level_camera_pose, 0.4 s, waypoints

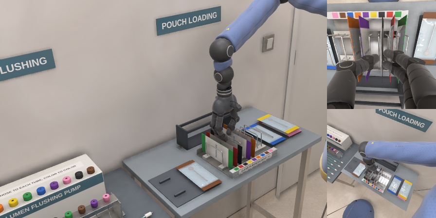R 216 724 1229, 5 100 3, -86 6 -51, 8, tips 0 -16 177, 15 14 178, -15 14 178. Base. Camera 859, -3 44 90, 100 6 0
R554681557505600503414506449008t500500500i500500500m500500500 B500500500

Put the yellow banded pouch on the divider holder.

R564677566504600502428505431081t500461500i500540500m500540500
